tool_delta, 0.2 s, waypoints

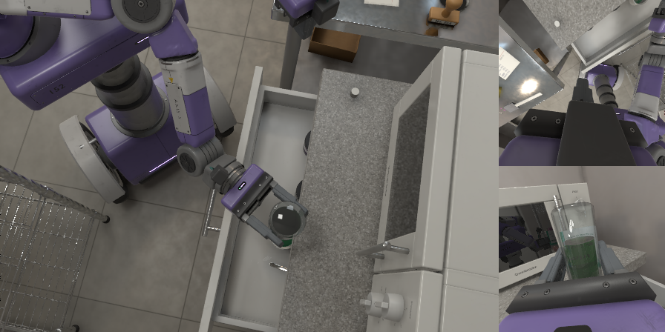R 70 805 105, 75 -17 -64, -64 5 -76, 60. L 89 669 417, 0 100 0, -83 0 -56, 0. Camera 1040, 0 97 26, 100 0 0

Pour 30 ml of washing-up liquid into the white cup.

R499508500499499508490 L500500500500500500500
